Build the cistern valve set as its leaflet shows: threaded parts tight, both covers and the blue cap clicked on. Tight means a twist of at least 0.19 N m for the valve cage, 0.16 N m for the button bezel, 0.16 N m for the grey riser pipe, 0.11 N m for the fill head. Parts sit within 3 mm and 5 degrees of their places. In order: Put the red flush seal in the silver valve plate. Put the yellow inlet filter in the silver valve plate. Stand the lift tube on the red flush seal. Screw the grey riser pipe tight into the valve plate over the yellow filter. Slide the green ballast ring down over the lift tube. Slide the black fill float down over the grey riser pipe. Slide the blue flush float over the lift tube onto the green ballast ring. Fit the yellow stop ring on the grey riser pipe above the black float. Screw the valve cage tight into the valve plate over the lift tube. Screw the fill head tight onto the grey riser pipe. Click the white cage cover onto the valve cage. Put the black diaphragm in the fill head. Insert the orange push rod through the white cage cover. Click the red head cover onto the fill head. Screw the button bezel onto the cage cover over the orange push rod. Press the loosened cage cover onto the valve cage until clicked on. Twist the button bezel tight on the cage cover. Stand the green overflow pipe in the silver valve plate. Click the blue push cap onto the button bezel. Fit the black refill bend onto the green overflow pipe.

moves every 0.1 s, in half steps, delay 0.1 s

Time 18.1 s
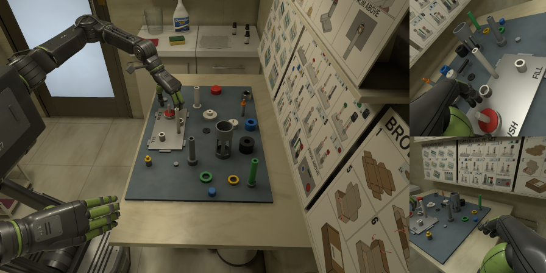C542 R437625327501576564597483519096t515488623i521606624m504606625r487607622l472604602e347612259 L464653460498600499415499553055t515489625i524419626m507419625r490459559l479461553e383600518

L497472500r500500504
L497484500r500500502l500500502
Lr500500502
Ll500500502
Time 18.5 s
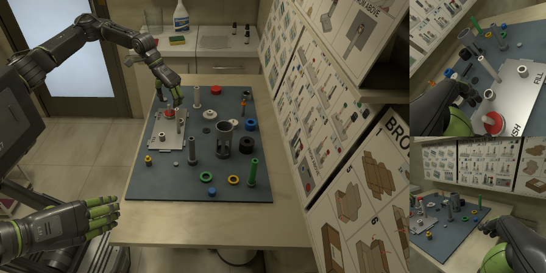C542 R437625327501576565597483519096t515488623i521606624m504606625r487607622l472604602e347612259 L464648460498600499415499553054t515488625i523418626m507419625r490459565l479461558e383599518

Lr500500502l500500502
hold
Lt500502500i499497500m499504498
Lt500510501i497488501m498518489
Lt500518500i494483500m499532471
Lt500521499i494483499m500532458
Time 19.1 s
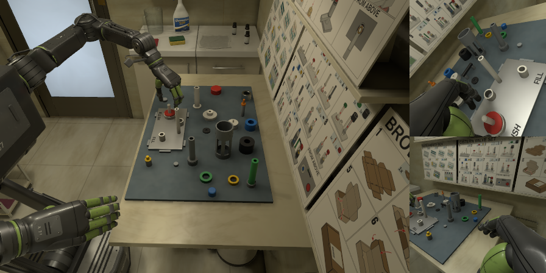C542 R437625327501576564597483519096t515488623i521606624m504606625r487607622l472604602e347612259 L464648460498600499415499553060t515497625i521407627m504438614r490459566l479461559e383599518

Lt501515497i495487497m502517464
Lt500508498m501506478
hold
Lm500501496
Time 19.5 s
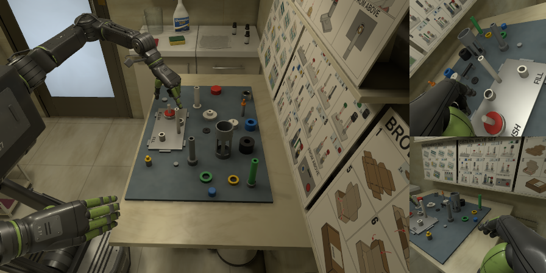C542 R437625327501576564597483519096t515488623i521606624m504606625r487607622l472604602e347612259 L464648460498600499415499553070t515512623i516397625m506456577r490459566l479461559e383599518

hold
hold
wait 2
L498480499t500483502i499512501
L498460493500502500500
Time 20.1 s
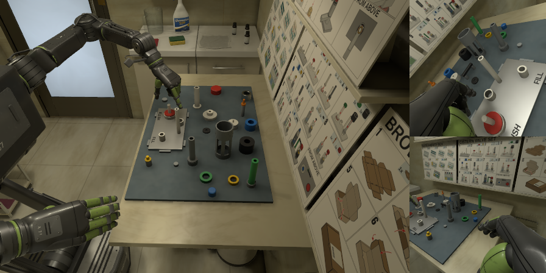C542 R437625327501576564597483519096t515488623i521606624m504606625r487607622l472604602e347612259 L464648460498600499415499553070t515512623i516397625m506456575r490459566l479461559e383599518

L494440475500504500500t500485501i499512500
L490428456500506500500t500489500i500509500e515464484
L486428437501506498500t500489500i500510500
L483440425501506498500t500487500i500511500
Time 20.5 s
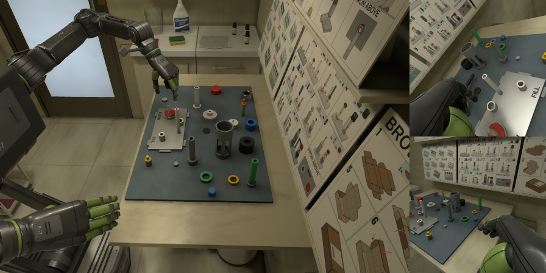C542 R437625327501576564597483519096t515488623i521606624m504606625r487607622l472604602e348612259 L463632451499600499417500556040t515491625i515415626m506456575r490459566l479461559e386592515

L482470414502506501500t500489500i500510500
L482496408500506500500t500491500i500512500
L480522407500506500500t500502500i500502500e540476463
L480536410500506500500t501496499i501507499m500500498r500500499l500500499e541476459
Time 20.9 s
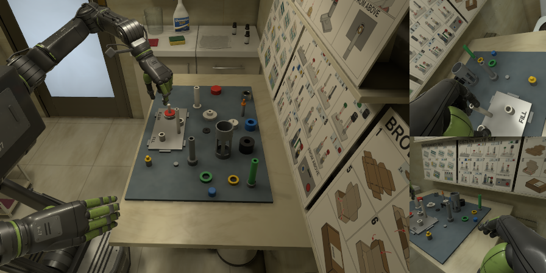C542 R437625327501576564597483519096t515488623i521606624m504606625r487607622l472604602e348612259 L459631431499600500420499560023t515480625i515427626m506456575r490459566l479461559e394586508

L482544414501506498500t500497500i500504500m500500499r500501500l500500501e544480455
L482546414501506498500m500501500e546486452
L482544414500506500500t500499500i500501500m500500501l500500501e548490446
L481544418500506500500t500494499i500506499m500500499r500500499l501500499e546494442
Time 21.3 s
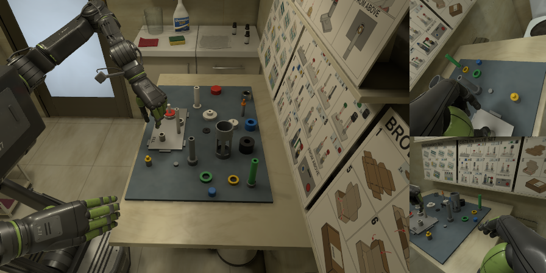C542 R437625327501576564597483519096t515488623i521606624m504606625r487607622l472604602e348612259 L456641412499600501423498564019t515477625i515430626m506457574r490460566l478461560e405582496

L482544427500506497500t500498500i500501500m500499500r499500500l501500500e542498444
L485540439500504497500t500499500m500500501
L490534464498504499500i500498500
L496526486m500500501
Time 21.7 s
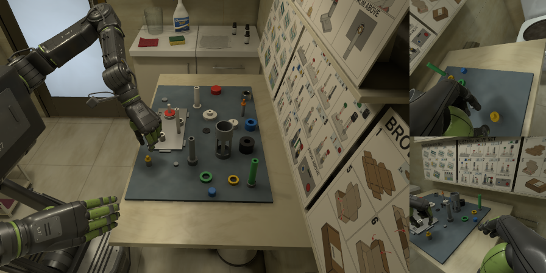C542 R437625326501576565597483519096t515488623i521606624m504606625r487607622l472604602e347612259 L453650398500600502425499567016t515475624i515431626m506457574r490460566l479461560e412582486

L498514499
L499504502500500500500
hold
hold
hold
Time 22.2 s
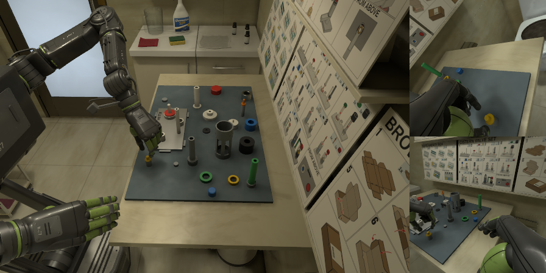C542 R437625327501576565597483519096t515488623i521606624m504606625r487607622l472604602e347612259 L453652398500600501426499567017t515475624i515431625m506456575r490460566l479461560e413584486

hold
L499498504
hold
L499498504
hold
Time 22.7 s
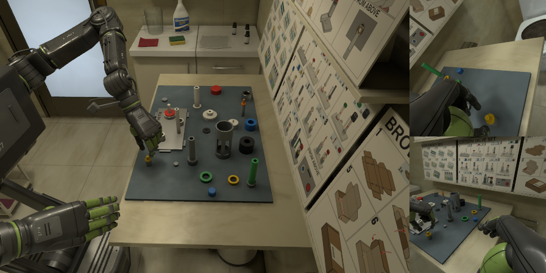C542 R437625327501576565597483519096t515488623i521606624m504606625r487607622l472604602e347612259 L453652398500600501426499567017t515475624i515431625m506456575r490460566l479461560e413584486

hold
L498510499t500495500i500504500
L497522497
L497524497t500495500i500504500
L497520500t500496500i500505500
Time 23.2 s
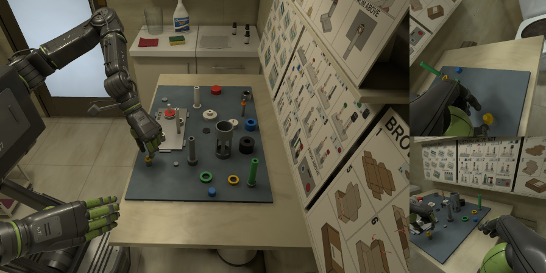C542 R437625327501576565597483519096t515488623i521606624m504606625r487607622l472604602e347612259 L453656398500600501426499567011t515471624i515434625m506456575r490460566l479461560e414586485

L497512503t500496500
Lt500496500i500505500
L499498502t500496500i500505500
Lt500496500i501505500
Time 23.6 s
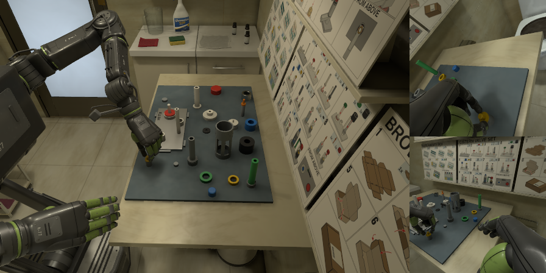C542 R437625327501576565597483519096t515488623i521606624m504606625r487607622l472604602e347612259 L453658398500600501426499567004t515467624i516439625m506456575r490460566l479461560e415587485

Lt500496500i501505500
Lt500495500i501505500
Lt500497499i500504499m500500499l500500499
Lt501493497i501507497m500500497r500499498l500500498
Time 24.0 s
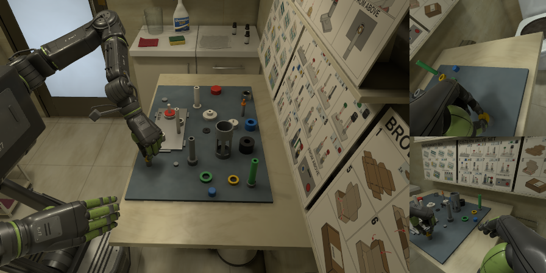C542 R437625327501576565597483519096t515488623i521606624m504606625r487607622l472604602e347612259 L453658397500600501426499567000t515465625i516443626m506456575r490460566l479461560e415586485

L497496503t501489495i502511495r500500497l501500497
L497484503m500500497
L499466502t501489496i502511496m500500497r500500497l501499497e492480501
L499452504500504500500t501489497m500500497r500500497e486474504
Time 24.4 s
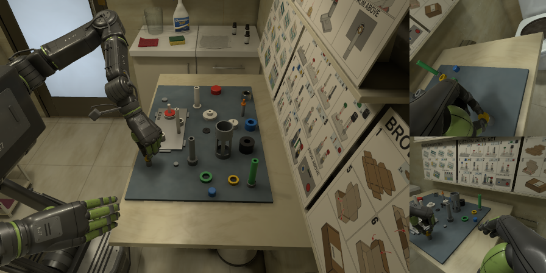C542 R437625326501576565597483519096t515488623i521606624m504606625r487607622l472604602e347612259 L453656398500600501425499567000t515464624i517444625m506456571r490460563l479461557e414585485

L500444513500506500500m500500497l500500498e482478513
L510452542500508500500t502489497m500500497r500500497l500500498e474496538
L519466569500512500500e466508555
L524482588499514502500i501511496m500500497r500499497l500499498
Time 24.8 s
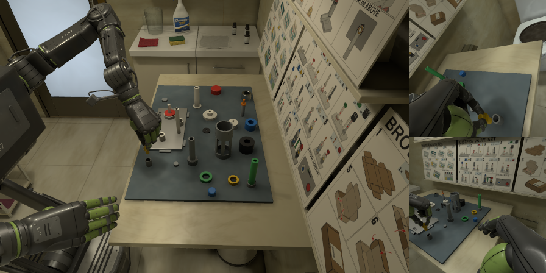C542 R437624326501576565597483519096t515488623i521606624m504606625r487607622l472604602e347612259 L454646403500600502429499571000t515463624i517444625m506456567r490460560l479460554e408583493

L524490591499512502500
L522498582500512500500m500500497r500499498l500499498
L517504565501510498500
L510512542501508498500
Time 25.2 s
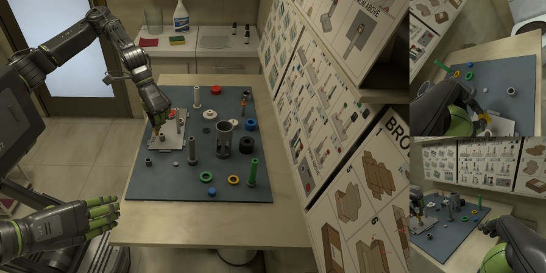C542 R437625327501576565597483519096t515488623i521606624m504606625r487607622l472604602e347612259 L459644420499600501435499576000t515463624i516444625m506456565r490459558l478459553e402588502

L503518518m500499498r500499499l500499499
L501512506500502500500
L499504502
Lt503489497r500499499
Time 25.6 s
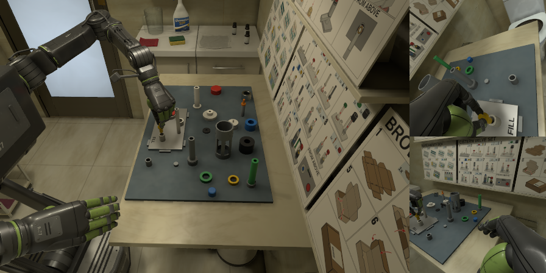C542 R437625327501576565597483519096t515488623i521606624m504606625r487607622l472604602e347612259 L461647425500600501439499579000t515463624i516444625m507455562r490458557l478458551e401592505

hold
hold
hold
hold
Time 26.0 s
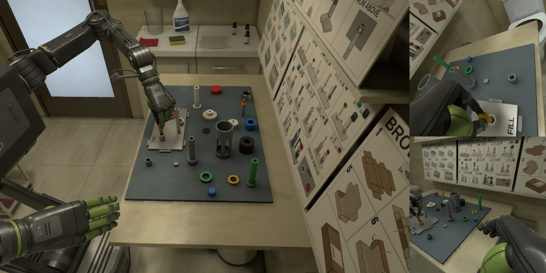C542 R437625327501576565597483519096t515488623i521606624m504606625r487607622l472604602e347612259 L461647425500600501438499579000t516463624i516444625m507455562r490458556l478458551e401592505

L498498499
hold
hold
hold
L497502500e500492497
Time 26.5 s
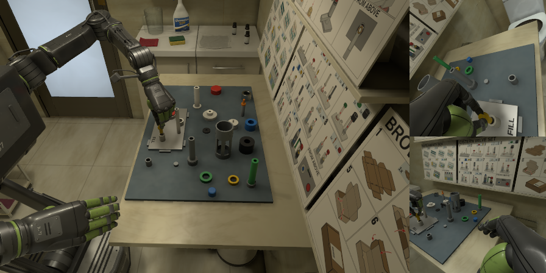C542 R437625327501576565597483519096t515488623i521606624m504606625r487607622l472604602e347612259 L461647425500600501438499579000t516463624i516444625m507455562r490458556l478458551e401592505

L498508499499500502500e503496497
L500510500
L500512500
L499516502
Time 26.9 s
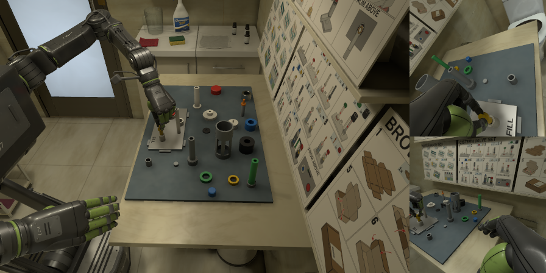C542 R437625327501576565597483519096t515488623i521606624m504606625r487607622l472604602e347612259 L461649425499600501439499579000t516463624i516444625m507455562r490458556l478458551e401592504

L497520500
L499520502
L499516502
L499508502
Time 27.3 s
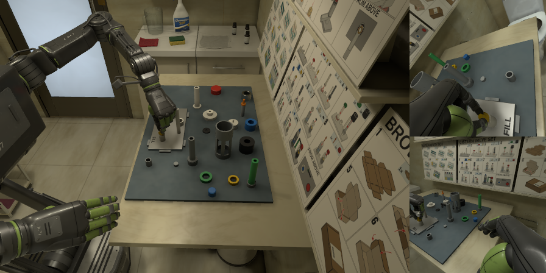C542 R437625327501576565597483519096t515488623i521606624m504606625r487607622l472604602e347612259 L461653425499600501439499579000t516463624i516444625m507455562r490458556l478458551e402593504

hold
hold
L499500502500498500500t501494498i501505498
L499498502t500501500i500501500
Lt500502500i500498500
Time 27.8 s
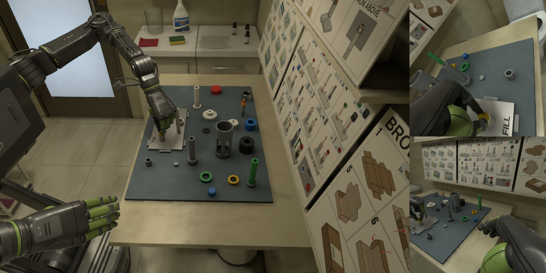C542 R437625327501576565597483519096t515488623i521606624m504606625r487607622l472604602e347612259 L461654425499600501438499578000t516464624i516443625m507455562r490458556l478458551e402594504

L497494500500502500500t500504500i499496500
L497482500t500506500i499494500m500500502r500501502l500501501
L499468502i499494500m500501507r500503503l501502505
L497454503m500501505r500502506l500501503
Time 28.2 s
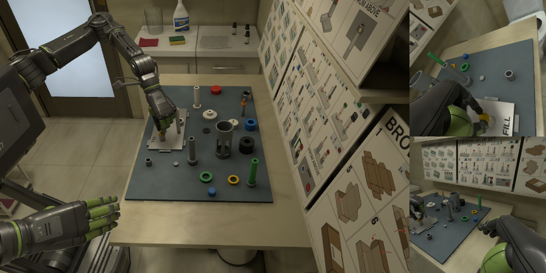C542 R437625327501576565597483519096t515488623i521606624m504606625r487607622l472604602e347612259 L461652425499600501439498579007t516469624i515438625m507455563r490458557l478459551e402593504

L497446500m500501507l501502506
L497452500m500500505r500500503e494480498
L497466500m500500505r500500502l501501504
L499482502r500500502
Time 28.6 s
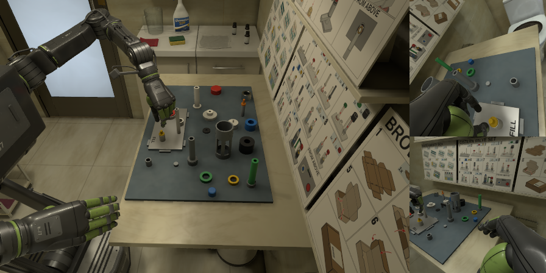C542 R437625327501576565597483519096t515488623i521606624m504606625r487607622l472604602e347612259 L461642425499600501438499579010t515471624i515435625m507457571r490460562l479461558e400589504

Lm500500502r500500502
Lr500500502l500500501
Lr500500502
hold
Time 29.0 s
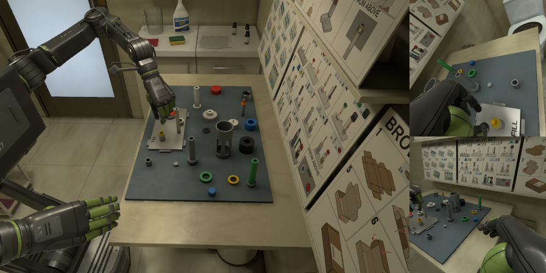C542 R437625327501576565597483519096t515488623i521606624m504606625r487607622l472604602e347612259 L461641425499600501438498579010t515471624i515435625m507457574r490460565l479461559e400589504

Lt499504501i500494502m499500505
Lt499516502i501482502m498495523
Lt499531501i503471501m497472544
Lt500534498i505469498m500448545
Lt501527496i506476497m501447528
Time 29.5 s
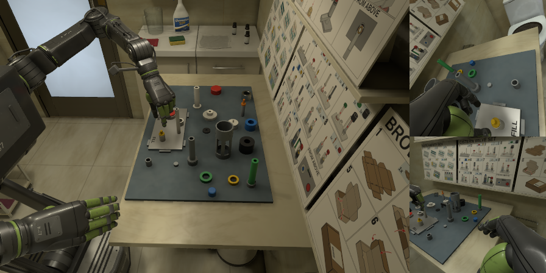C542 R437625327501576565597483519096t515488623i521606624m504606625r487607622l472604602e347612259 L461641425499600501438498579048t514492627i517413628m505444608r490460566l479461560e400589504

Li506487497m501462508
Lm501481500
hold
hold
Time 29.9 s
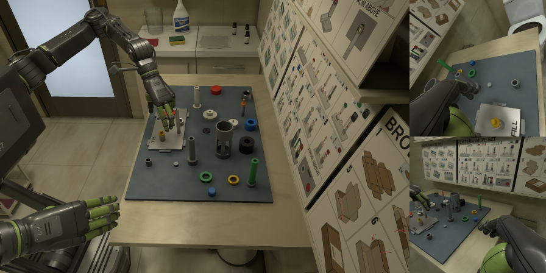C542 R437625327501576565597483519096t515488623i521606624m504606625r487607622l472604602e347612259 L461641425499600501438498579096t515512623i524395624m506395625r490460566l479461560e400589504

B505503503
B518510511
B531517519
B540522524
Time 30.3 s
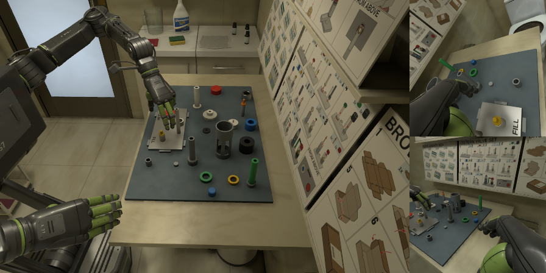C542 R442624330500576565596482520096t515488623i521606624m504606625r487607622l472604602e359612263 L463640429500600501437499577096t515512623i524394624m506393625r490460566l479461560e404589509

R512502507499500502500 B542523525
B537520521
B524514514
R485494493 B509506506
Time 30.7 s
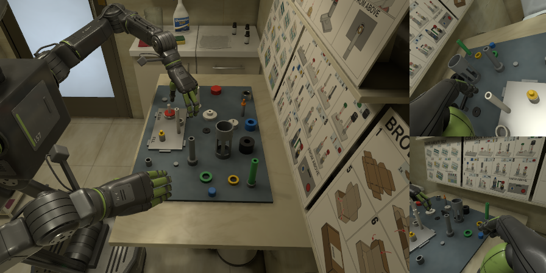C542 R467625347495577564595484527096t515488623i521606624m504606625r487607622l472604602e383612272 L482642447498600501432498573096t515512623i524394624m506393625r490460566l479461560e413589520

hold
hold
hold
hold
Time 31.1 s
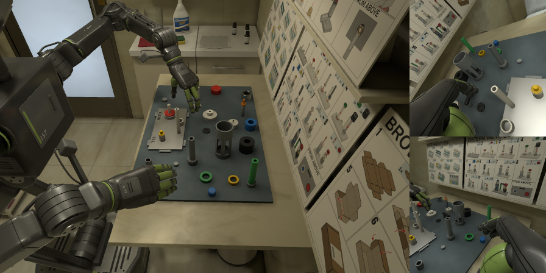C542 R465624347495576564595483527096t515488623i521606624m504606625r487607622l472604602e383612272 L479640447499600501431499573096t515512623i524394624m506393625r490460566l479461560e413589521

hold
hold
hold
hold
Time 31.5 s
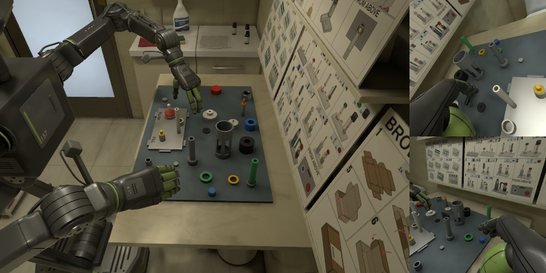C542 R467625348495577564595483528096t515488623i521606624m504606625r487607622l472604602e383612272 L481642448498600501431498573096t515512623i524394624m506393625r490460566l479461560e413589521

hold
hold
L500486503500496500500t500485502i500512501m500509500
L500472510500490500500t500482502i500516501m500512500
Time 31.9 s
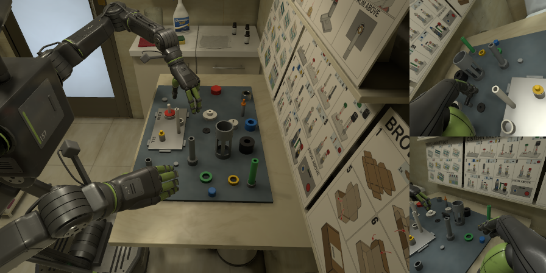C542 R466625347495576564595483527096t515488623i521606624m504606625r487607622l472604602e384612272 L481641448498600501431498572096t515512623i524395624m506394625r490460566l479461560e413589520

L505468532500484500500t500483501i500514501m500512500
L512474558500480500500t500488500i500512500m500512500
L520484578501476498500t500487500i500512500m500512500
L522494587501472498500t500491500i500511500m500512500e471506520
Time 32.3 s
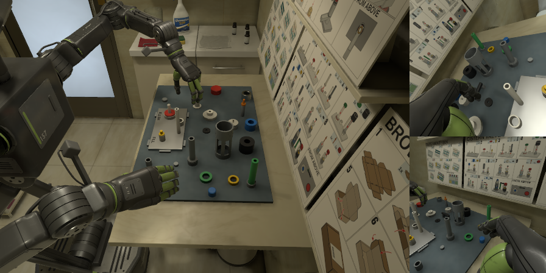C542 R466624347495576564595483527096t515488623i521606624m504606625r487607622l472604602e383612272 L483635456499600501422499563065t515492624i524414626m506409625r490460566l479461560e408589524

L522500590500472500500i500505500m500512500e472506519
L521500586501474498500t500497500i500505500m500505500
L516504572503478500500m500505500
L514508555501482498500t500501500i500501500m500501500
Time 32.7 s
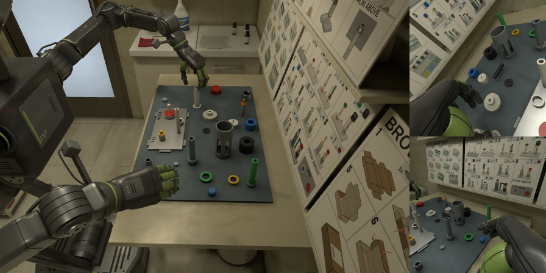C542 R466625348495576564595483527096t515488623i521606624m504606625r487607622l472604602e383612272 L488635475499600501411499546047t515484624i524423625m506421625r490460566l479461560e403591527

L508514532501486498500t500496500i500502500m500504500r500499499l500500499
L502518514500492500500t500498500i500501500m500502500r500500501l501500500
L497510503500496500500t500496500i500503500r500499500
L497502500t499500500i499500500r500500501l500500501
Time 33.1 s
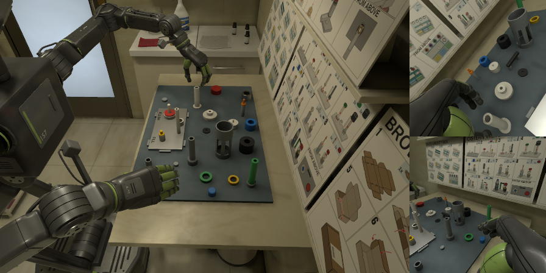C542 R466625348495576564595483527096t515488623i521606624m504606625r487607622l472604602e383612272 L490639481499600501407499538042t516482624i524425625m506425625r490460566l479461559e402593528

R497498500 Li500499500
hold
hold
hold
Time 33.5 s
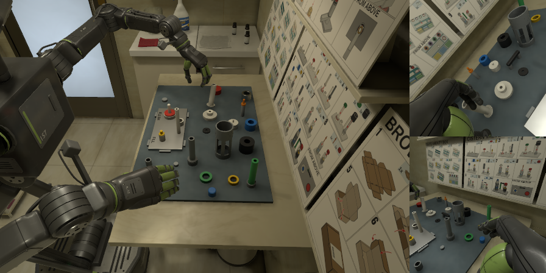C542 R466625348495576564595483528096t515488623i521606624m504606625r487607622l472604602e383612272 L490639481499600501407499537042t515482625i524425625m506425625r490460566l478461560e402593528

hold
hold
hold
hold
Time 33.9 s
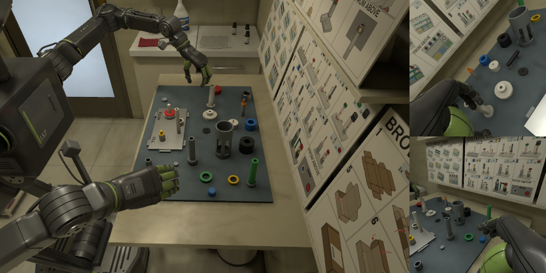C542 R466625348495576564595483528096t515488623i521606624m504606625r487607622l472604602e383612272 L490639481499600501407499537042t515482625i524424625m506425625r490460566l478461560e402593528

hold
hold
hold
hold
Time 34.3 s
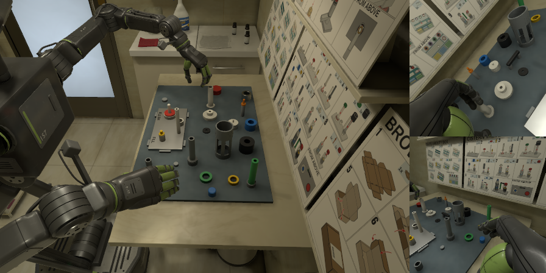C542 R466625348495576564595483527096t515488623i521606624m504606625r487607622l472604602e383612272 L490639481499600501407499537042t515482625i524424625m506425625r490460566l478461560e402593528

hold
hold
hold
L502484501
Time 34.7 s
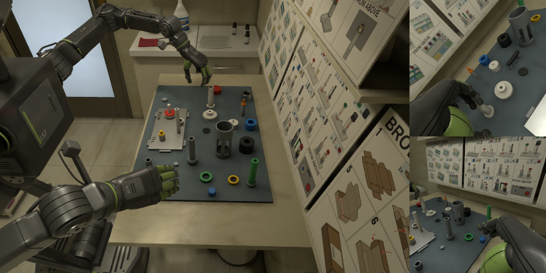C542 R466625348495576564595483527096t515488623i521606624m504606625r487607622l472604602e383612272 L490639481499600501407499537042t515482625i524424625m506425625r490460566l478461560e402593528

L508472499
L531472499
L553484501e541482471
L557500502e542486470
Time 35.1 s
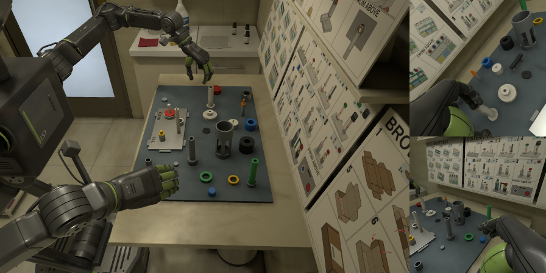C542 R466624348495577564595483527096t515488623i521606624m504606625r487607622l472604602e383612272 L495635481499600501407499537042t515482625i524424625m506425625r490460566l478461560e407590525

L550514502
L529520503
L509518502501500498500
L502508501
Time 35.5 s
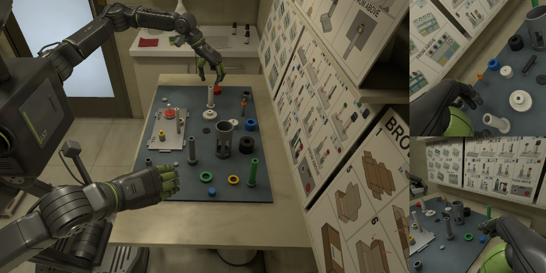C542 R467625348495576564595483528096t515488623i521606624m504606625r487607622l472604602e383612272 L504638482499600501407498538042t515482625i524424625m506425625r490460566l478461560e413590521

hold
hold
L497500500
Lt500495500i500505500m500505500
